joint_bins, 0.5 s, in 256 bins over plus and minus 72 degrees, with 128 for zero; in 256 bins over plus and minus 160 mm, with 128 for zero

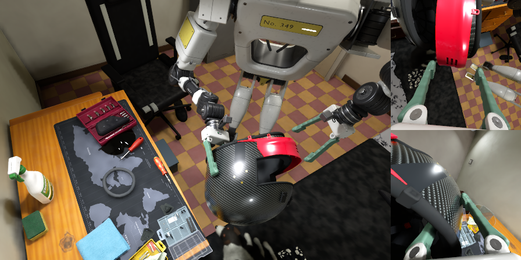R joints 32 22 -38 116 17 -31 166, 644 -115 299, 94 33 -9, 33 -79 51, 28. L joints 133 44 -106 128 -55 6 -71, 471 142 342, 12 -41 -91, -92 -38 4, 106. Torso joints 503. Camera 1027 -121 1022, -59 -13 -80, -28 96 4

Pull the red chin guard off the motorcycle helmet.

128 129 129 128 126 129 130 0 122 134 126 133 134 117 133 219 128
